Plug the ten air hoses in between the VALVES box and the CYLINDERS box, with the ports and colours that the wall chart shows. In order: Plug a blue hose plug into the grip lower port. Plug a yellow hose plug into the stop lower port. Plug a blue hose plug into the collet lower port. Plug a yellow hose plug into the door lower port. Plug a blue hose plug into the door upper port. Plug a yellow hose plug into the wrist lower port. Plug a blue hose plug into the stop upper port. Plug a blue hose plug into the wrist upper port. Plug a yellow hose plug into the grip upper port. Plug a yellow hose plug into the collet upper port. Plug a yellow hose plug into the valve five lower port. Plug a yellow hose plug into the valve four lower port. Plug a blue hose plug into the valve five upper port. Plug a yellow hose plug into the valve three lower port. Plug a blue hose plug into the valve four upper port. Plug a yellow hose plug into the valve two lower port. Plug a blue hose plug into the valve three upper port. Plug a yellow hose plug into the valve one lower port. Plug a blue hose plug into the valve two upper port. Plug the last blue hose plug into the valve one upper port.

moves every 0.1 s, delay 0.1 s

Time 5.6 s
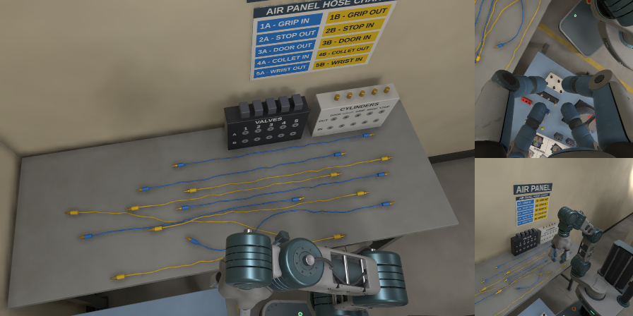C563 R498702279500600500495500400036t500473658i528500658m500528657r472500658e560675276

B500500452
B499500446
B499500440
B500500435
B500500431
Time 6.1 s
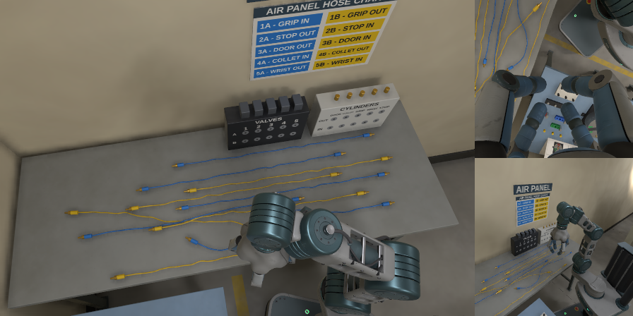C563 R510702296500600500474500403036t500473658i528500658m500528657r472500658e570675280

R500500501 B500500427
B500500423
B500500421
B500500420
B500500419
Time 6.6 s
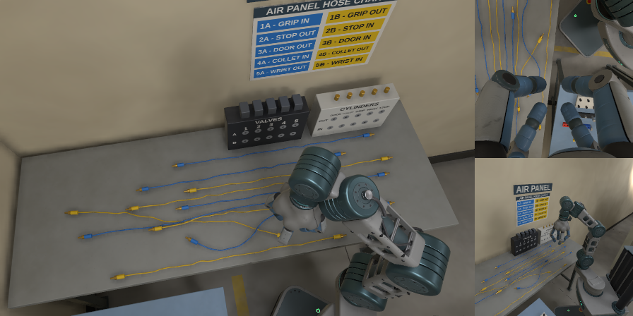C563 R530702315500600500448500415036t500473658i528500658m500528657r472500658e584675283

B500500419
B500500420
B500500422
B500500425
B500500428
